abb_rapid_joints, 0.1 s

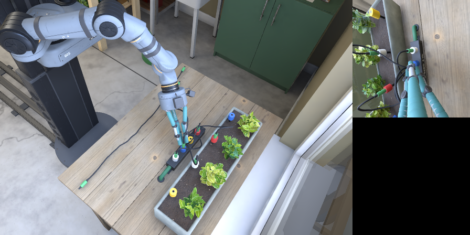R joints 60 -98 70 74 -81 47 143, 656 41 85, 56 -33 -76, -77 -55 -33, 15. Torso joints 838. Base. Camera 907 -414 973, -31 48 -82, 80 60 5
MoveAbsJ [60.1,-98.0,70.4,74.3,-80.6,47.0,142.6], vmax, fine, tool0;
g_MoveTo 14.7;
Set_torso [838.3];
Set_base [0.0,0.0,0.0];

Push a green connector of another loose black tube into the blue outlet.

MoveAbsJ [58.9,-96.0,72.4,73.3,-79.3,45.4,142.0], vmax, fine, tool0;
g_MoveTo 0.0;
